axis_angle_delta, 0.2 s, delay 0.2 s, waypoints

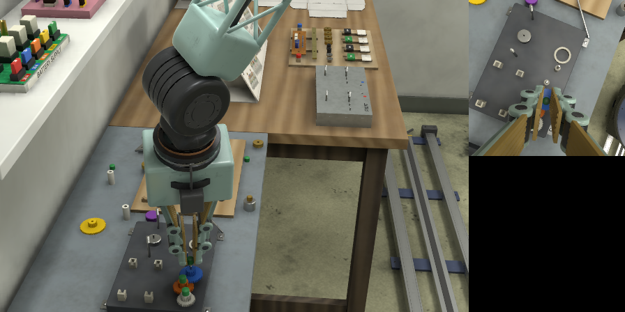R 699 88 85, 7 -25 -97, -97 -26 0, 11. Base. Camera 542 870 759, 9 -84 -53, -99 -10 0

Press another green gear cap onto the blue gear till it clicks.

position: 0.0 0.0 -1.0; rotation: -0.50 -0.82 0.28 0.1; gripper: 0.0
